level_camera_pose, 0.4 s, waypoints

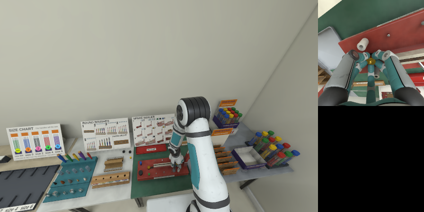R 147 884 413, 18 98 2, -37 5 93, 19, tips 0 -18 147, 16 -5 147, 10 15 147, -10 15 147, -17 -5 147. Base. Camera 956, 0 60 80, 100 0 0
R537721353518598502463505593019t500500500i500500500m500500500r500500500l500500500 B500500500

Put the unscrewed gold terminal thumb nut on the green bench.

R537713353518598502463505593004t500510495i487504493m493489493r508488492l514504493
